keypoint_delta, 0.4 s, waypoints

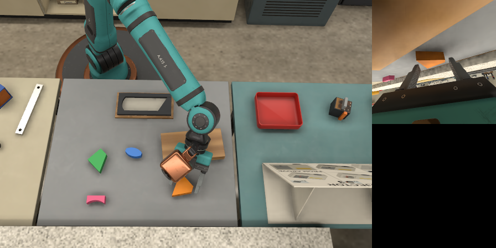R 30 1021 290, -23 70 -68, 95 0 -32, 72. Camera 1050, 3 90 44, 100 -3 0

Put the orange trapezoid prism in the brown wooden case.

R501501500527499492470500510
